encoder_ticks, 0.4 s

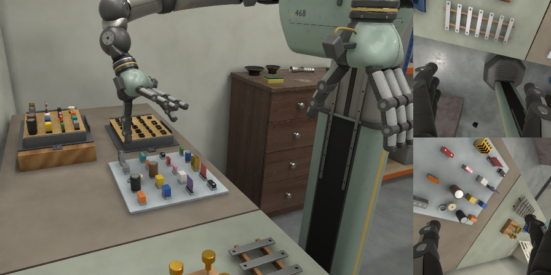R joints 79 46 -88 90 -65 21 13, 538 -135 144, -12 55 -83, -51 68 52, 126, tips 0 -76 145, 23 103 129, 0 74 147, -23 103 129. L joints 141 60 -134 131 -77 19 -115, 400 313 272, 0 1 -100, 0 -100 -1, 126, tips 0 76 145, 23 -74 147, 0 -74 147, -23 -74 147. Torso joints 791. Base. Camera 860 598 433, -52 -77 -37, -84 55 3
2945,2566,1046,3072,1304,2288,2194,126,0,-76,145,23,103,129,0,74,147,-23,103,129,3648,2725,528,3544,1176,2260,736,126,0,76,145,23,-74,147,0,-74,147,-23,-74,147,791,0,0,2048

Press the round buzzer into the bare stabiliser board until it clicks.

3094,2441,881,3049,1297,2281,2121,126,0,-75,145,23,103,129,0,74,147,-23,103,129,3647,2726,527,3545,1177,2258,736,126,0,76,145,23,-74,147,0,-74,147,-23,-74,147,792,0,0,2048
